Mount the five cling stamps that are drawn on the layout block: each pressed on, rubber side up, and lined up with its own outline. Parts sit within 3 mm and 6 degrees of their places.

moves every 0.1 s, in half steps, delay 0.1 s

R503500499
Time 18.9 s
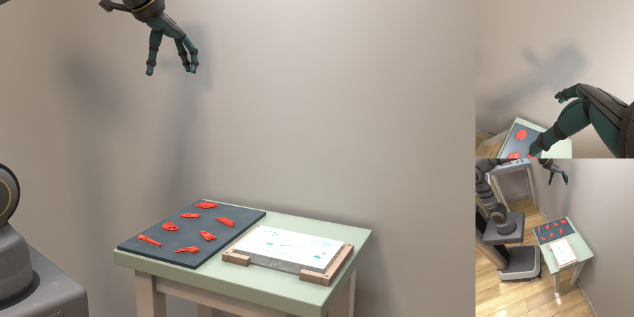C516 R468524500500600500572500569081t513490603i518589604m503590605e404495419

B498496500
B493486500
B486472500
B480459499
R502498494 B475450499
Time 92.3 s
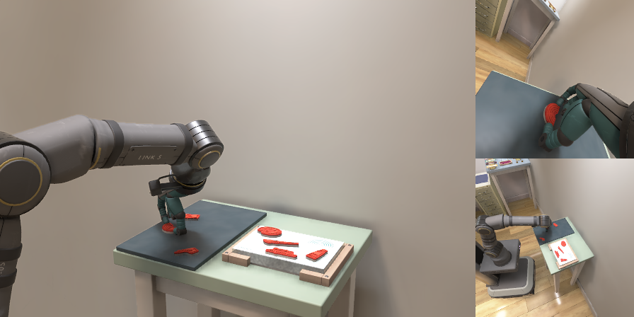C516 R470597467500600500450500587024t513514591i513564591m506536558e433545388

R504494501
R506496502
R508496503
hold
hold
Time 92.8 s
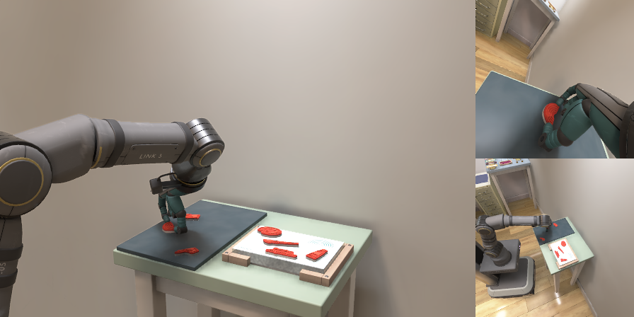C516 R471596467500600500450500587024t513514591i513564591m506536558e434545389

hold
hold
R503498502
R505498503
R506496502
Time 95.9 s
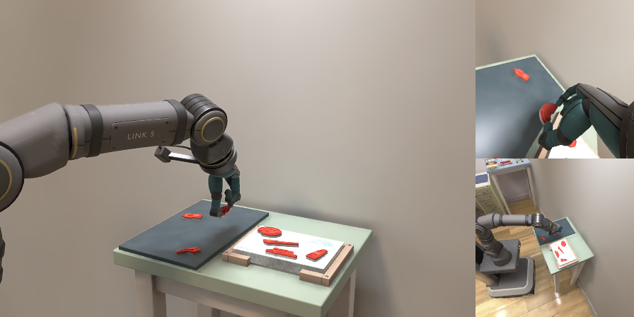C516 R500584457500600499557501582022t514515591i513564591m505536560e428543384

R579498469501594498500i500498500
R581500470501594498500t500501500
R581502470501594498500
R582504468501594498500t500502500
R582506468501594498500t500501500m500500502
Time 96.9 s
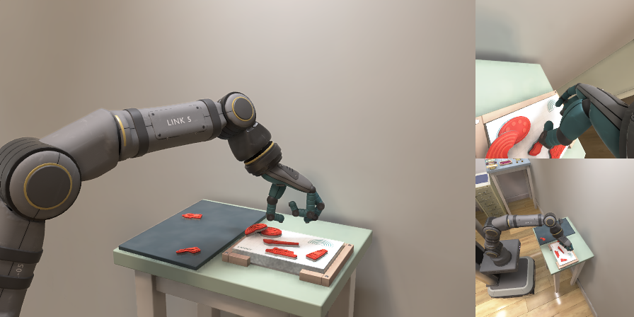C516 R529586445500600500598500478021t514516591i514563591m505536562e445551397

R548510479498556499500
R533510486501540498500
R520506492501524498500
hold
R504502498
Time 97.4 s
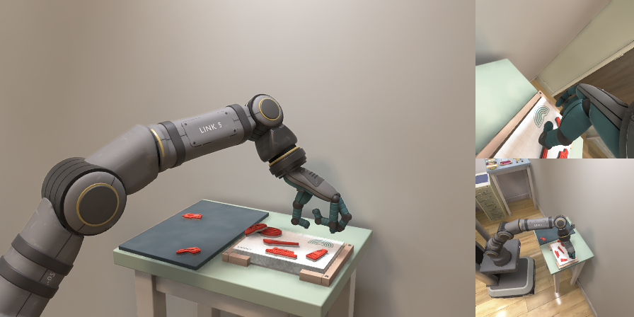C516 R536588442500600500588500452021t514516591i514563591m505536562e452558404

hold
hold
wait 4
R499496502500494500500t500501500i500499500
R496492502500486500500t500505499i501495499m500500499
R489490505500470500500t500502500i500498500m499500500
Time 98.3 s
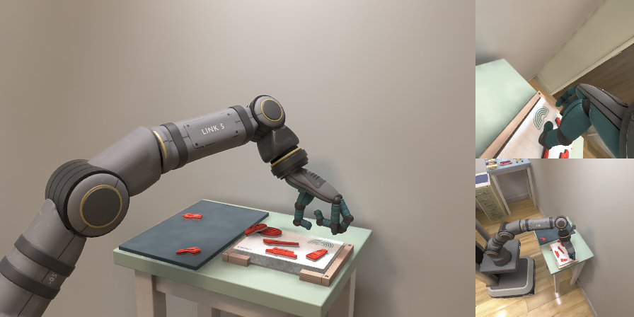C516 R536588442500600500589500454020t514517590i514562591m505536562e452557403

R481488507500454500500t500505499i500495499m500500499
R473488511499436502500t500499500i500501500m500500501
R467488514500422500500
R464488517500412500500i500502501
R463488516500408500500
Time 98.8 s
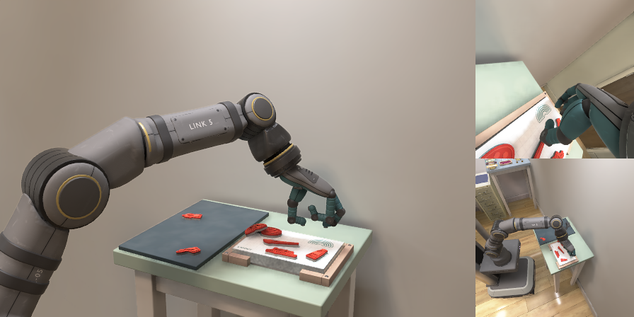C516 R532586444500600500599500485017t514519590i514560591m505536562e445550395

R463490516500408500500
R462492517500408500500
R462494517500408500500
R462496517500406500500
R463496516501406498500
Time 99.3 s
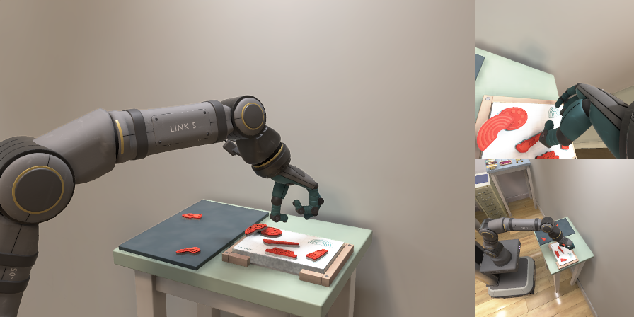C516 R525584447500600499590501543018t514518590i514561592m505536563e439546387

R464498517501406498500
R463500516501406498500
R464500517500406500500
R463502519500406500500
R463502519500404500500
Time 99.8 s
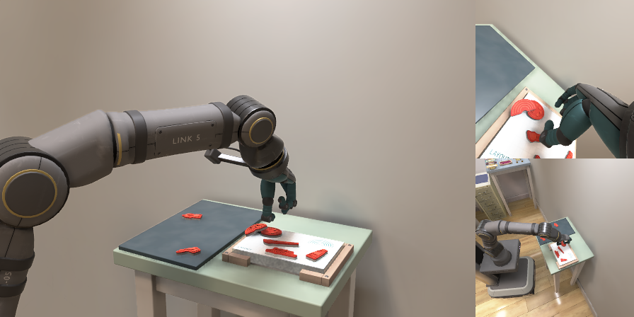C516 R518584451500600499550500587018t514518590i514561592m505536563e442547385

R462504517502404501500
R463506516502406501500
R467506514502414501500
R471506511500426500500
R477506509500442500500
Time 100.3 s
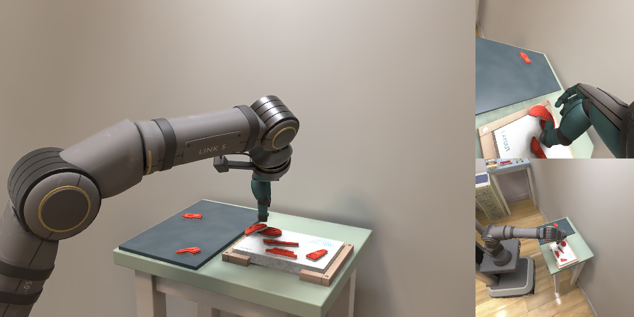C516 R511585454500600500492500600018t514518590i514561592m505536563e452552386

R484506506500460500500
R491504503500476500500
R496502502
hold
hold
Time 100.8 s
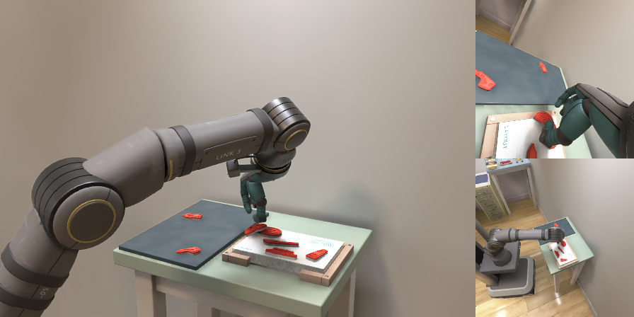C516 R508586455501600500470500595018t514518590i514561592m505536563e455554388

hold
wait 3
R496504502501500488500
R493508503501500474500
R493516503500498461500
R497522501500498457500
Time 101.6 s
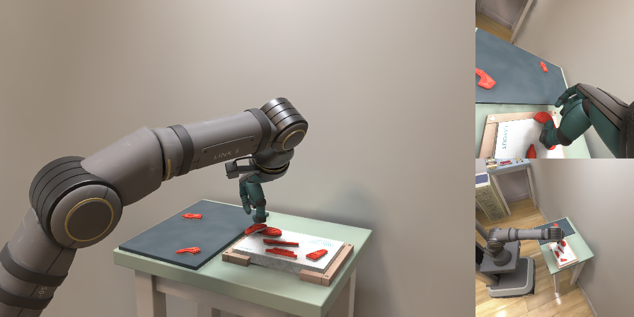C516 R508587455507600500470502595018t514518590i514561592m505536563e451551386

R503526499500500464500
R506526499501500474500
R506522499
R506518499
R504512501
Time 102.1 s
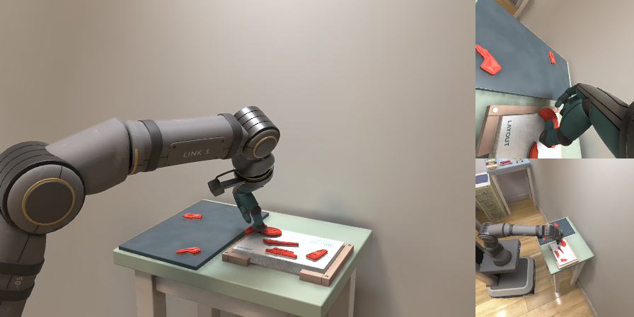C516 R509591455526596500470508595018t514518590i514561592m505536563e444548385

hold
hold
hold
hold
R500502500t500505500i500495500
hold
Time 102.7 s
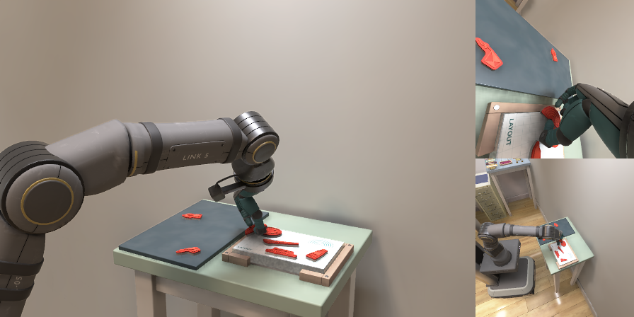C516 R509592455527596501470508595017t514519590i514560592m505536563e444548385

Ri500495500
Rt501502500i501495500
R501500498t500498500i500499499
Rt500500499i500497498m500500499
Rt500503498i501496497m500500497
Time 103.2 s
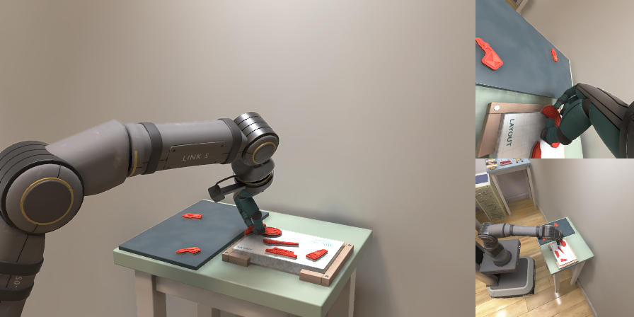C516 R509593455527596501470508595013t514521590i514555591m505536563e444548385

Ri501496498
Rt501505499i501495499m500500497
R500496500t500504499m500500497
R500494500
R497488501500500507500t500504499i501494498m500500497
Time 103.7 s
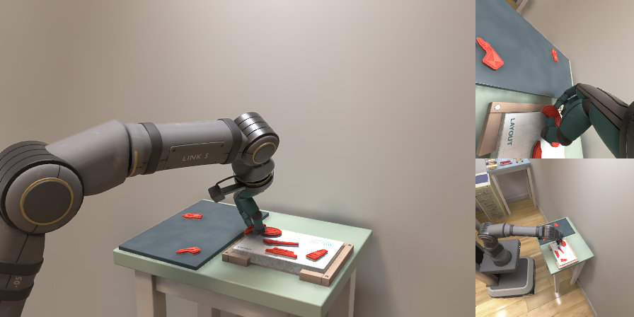C516 R509592455527596501470508595011t514523590i515555592m505536558e444548385

R497482501500500514500
R497478501499502526500
R497476501499502533500m500500498
R498478499500502539500
R501482498500502539500
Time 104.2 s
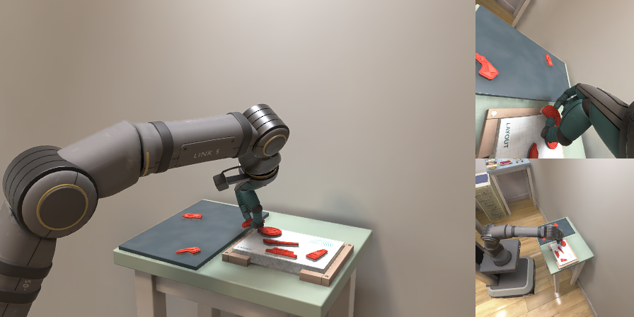C516 R508588455510600500470503595010t514523590i515555592m505537555e450550386

R501488498500500529500m500501498
hold
hold
hold
hold
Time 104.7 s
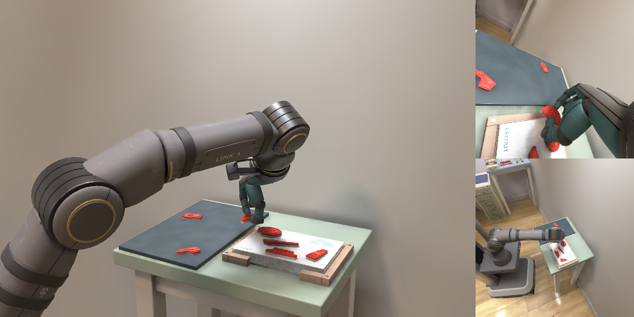C516 R507587455500600500470500595011t514523590i515555592m505537553e455554388

hold
R507500497500506500500
R516498494500512500500
R535498488500526500500
R554496481500540500500
R574498473500554500500
R589498468500566500500
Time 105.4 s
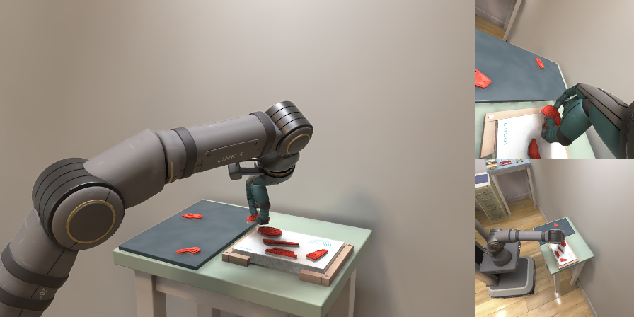C516 R514587453500600500487500599011t514523590i515555592m505537553e455554387

R600500464500574500500
R602500463500578500500
R596502466501572498500
R583504470501564498500
R565506476501548498500
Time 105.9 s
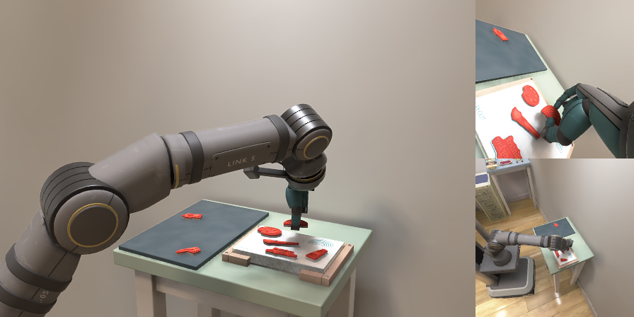C516 R530587447499600500529500596011t514523590i515555592m505537553e457555387

R546506483501536498500
R527504489
hold
R506500499498504499500
hold
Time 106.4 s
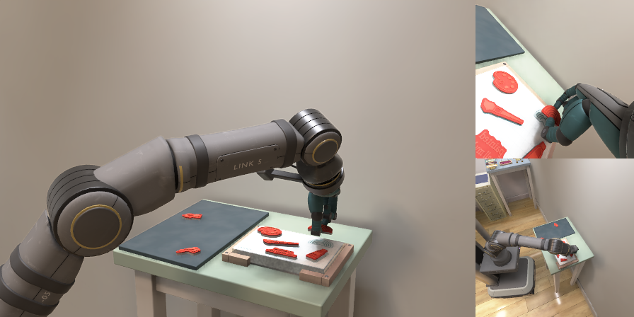C516 R537588444500600501547499588011t514523590i515555592m505537553e458556387

hold
hold
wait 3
R500510500500502500500
R502520501500506500500
R502526501
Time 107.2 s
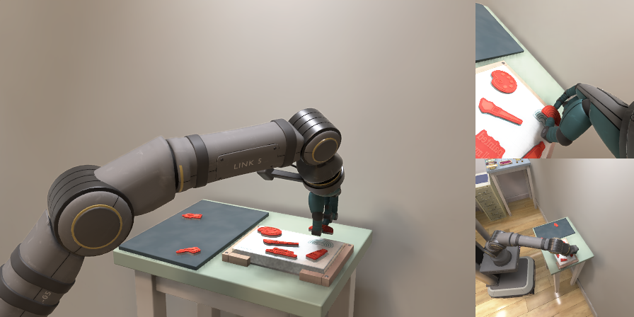C516 R538589445500600500548500588011t514523590i515555592m505537553e458556388

R502524501
R500520500
R501516498
hold
hold
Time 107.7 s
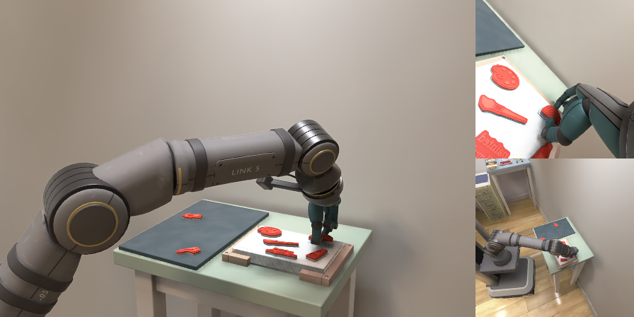C516 R538593445500600500550500587011t514523590i515555592m505537553e457555387

R500502500
hold
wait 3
R500500500t500502499i500497499
R499502502t501500500i500499500
R499500502t500499500i500501500
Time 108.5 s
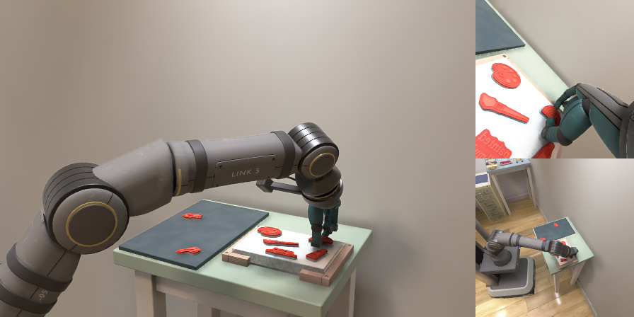C516 R538594445500600500550500587011t514523590i515555592m505537553e457555387

R499496502t499498500i500502500
R502488501t499497500i500502499
R500482500t500496500i500503499
R500482500t500497500i500503500
R500488500t500499500m500499504
